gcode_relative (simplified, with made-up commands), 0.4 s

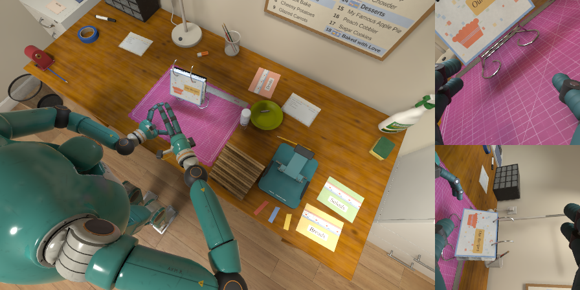R 393 -118 284, 47 87 -15, 17 8 98, 120, tips 0 -69 145, 12 68 146, -12 68 147. L 469 6 74, 96 -11 -27, -25 -78 -57, 100, tips 0 59 145, 12 -57 146, -12 -58 147. Base. Camera 215 -455 948, 28 20 -94, 55 -83 -1

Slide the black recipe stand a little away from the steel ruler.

T1 G91 G1 X0.0 Y0.0 Z0.0 A0.0 B0.0 C0.0 S120.1
T2 G91 G1 X-3.2 Y-9.2 Z-14.1 A-15.8 B6.0 C14.3 S99.7
